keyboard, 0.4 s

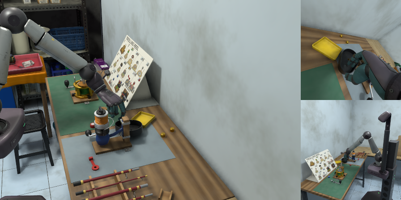R -134 728 1171, 10 99 -5, 87 -11 -47, 28, tips 15 25 124, 24 68 125, 6 68 125, -10 40 66, -21 39 59. Base. Camera 794, 1 48 88, 100 -3 0

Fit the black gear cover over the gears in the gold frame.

> f31 s1 x2 thumb 0 2 0 index 0 -3 0 middle 1 -3 0
